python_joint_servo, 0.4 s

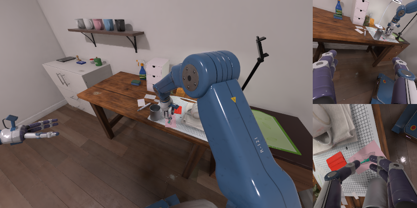R joints 137 -2 86 -21 -54 -107, 592 -286 75, -3 -31 -95, -53 81 -25, 20, tips 0 -19 145, 12 18 147, -12 18 147. L joints 132 43 71 41 -75 -14, 622 332 164, 31 -88 -36, -86 -42 28, 126, tips 0 75 145, 12 -74 147, -12 -74 147. Torso joints 571. Camera 156 -28 583, 73 -26 -64, -33 -94 1
right.servo_j([2.384, -0.032, 1.497, -0.366, -0.937, -1.873])
right.gripper.move(0.020)
right.move_thumb(0.000, -0.019, 0.145)
right.move_index(0.012, 0.018, 0.147)
right.move_middle(-0.012, 0.018, 0.147)
left.servo_j([2.309, 0.756, 1.236, 0.718, -1.316, -0.236])
left.gripper.move(0.126)
left.move_thumb(0.000, 0.075, 0.145)
left.move_index(0.012, -0.074, 0.147)
left.move_middle(-0.012, -0.074, 0.147)
torso.move(0.571)

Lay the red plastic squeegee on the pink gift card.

right.servo_j([2.403, 0.057, 1.413, -0.358, -1.022, -1.761])
right.move_middle(-0.012, 0.019, 0.147)
left.servo_j([2.309, 0.755, 1.236, 0.718, -1.316, -0.236])
